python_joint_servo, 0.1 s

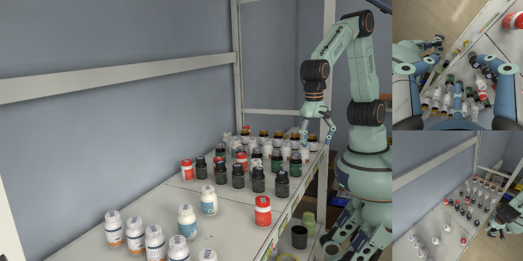R joints -44 1 114 -6 60 64, 280 257 252, 0 0 -100, 95 -31 0, 79, tips 0 -48 146, 41 24 146, -41 24 147. Torso joints 291. Base. Camera 588 1271 601, 11 -96 -27, -99 -9 -8
arm.servo_j([-0.760, 0.021, 1.993, -0.096, 1.045, 1.118])
arm.gripper.move(0.079)
arm.move_thumb(0.000, -0.048, 0.146)
arm.move_index(0.041, 0.024, 0.146)
arm.move_middle(-0.041, 0.024, 0.147)
torso.move(0.291)
base.move(0.000, 0.000, 0.000)

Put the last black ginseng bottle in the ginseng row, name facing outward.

finish()
